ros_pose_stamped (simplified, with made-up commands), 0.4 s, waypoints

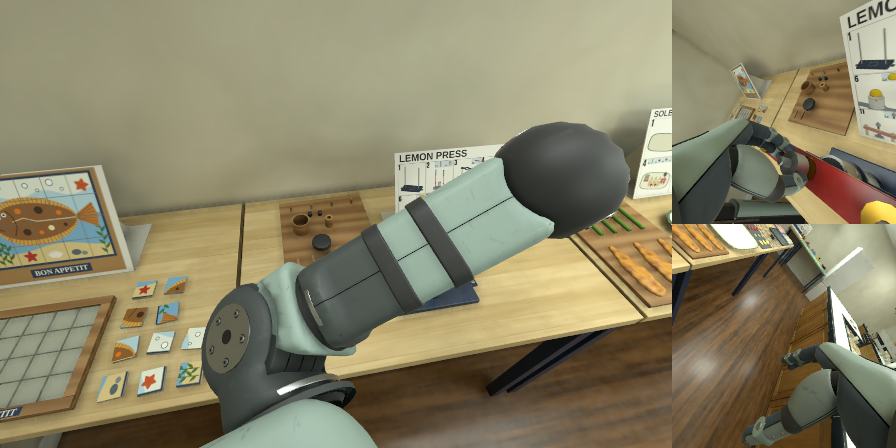R 444 -221 1182, 0 0 -100, 91 -42 0, 81, tips 13 -8 103, 20 86 105, 5 88 106, -9 34 55. L 492 347 1131, -1 1 -100, 78 -62 -1, 21, tips 13 -21 104, 20 -56 105, 5 -55 105, -8 -34 52. Base. Head 65 46. Camera 89 73 1553, 29 63 -72, 91 -42 0
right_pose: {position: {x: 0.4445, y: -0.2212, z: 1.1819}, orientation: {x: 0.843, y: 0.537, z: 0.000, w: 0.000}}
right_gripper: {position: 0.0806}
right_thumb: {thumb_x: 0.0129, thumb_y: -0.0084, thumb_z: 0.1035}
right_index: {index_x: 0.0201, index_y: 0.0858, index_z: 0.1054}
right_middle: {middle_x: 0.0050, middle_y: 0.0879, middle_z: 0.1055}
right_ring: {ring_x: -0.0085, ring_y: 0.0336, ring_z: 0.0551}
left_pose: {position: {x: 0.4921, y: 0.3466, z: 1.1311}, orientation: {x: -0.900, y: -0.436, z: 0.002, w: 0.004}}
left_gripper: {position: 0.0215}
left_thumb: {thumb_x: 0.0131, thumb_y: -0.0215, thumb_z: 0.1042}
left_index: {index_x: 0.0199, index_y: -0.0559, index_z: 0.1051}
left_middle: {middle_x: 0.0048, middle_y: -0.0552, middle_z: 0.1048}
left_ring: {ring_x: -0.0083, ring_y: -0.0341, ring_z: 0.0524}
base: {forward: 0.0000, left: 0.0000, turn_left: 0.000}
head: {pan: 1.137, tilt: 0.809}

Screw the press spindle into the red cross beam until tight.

right_pose: {position: {x: 0.4438, y: -0.2215, z: 1.1822}, orientation: {x: 0.843, y: 0.537, z: 0.000, w: 0.001}}
right_thumb: {thumb_x: 0.0128, thumb_y: -0.0084, thumb_z: 0.1035}
right_index: {index_x: 0.0201, index_y: 0.0875, index_z: 0.1055}
right_middle: {middle_x: 0.0049, middle_y: 0.0880, middle_z: 0.1055}
right_ring: {ring_x: -0.0085, ring_y: 0.0334, ring_z: 0.0550}
left_pose: {position: {x: 0.4918, y: 0.3483, z: 1.1314}, orientation: {x: -0.989, y: -0.145, z: 0.003, w: 0.001}}
left_gripper: {position: 0.0067}
left_thumb: {thumb_x: 0.0138, thumb_y: -0.0350, thumb_z: 0.1008}
left_index: {index_x: 0.0189, index_y: -0.0487, index_z: 0.1031}
left_middle: {middle_x: 0.0050, middle_y: -0.0491, middle_z: 0.1028}
left_ring: {ring_x: -0.0083, ring_y: -0.0342, ring_z: 0.0494}
base: {forward: 0.0001, left: 0.0000, turn_left: 0.000}
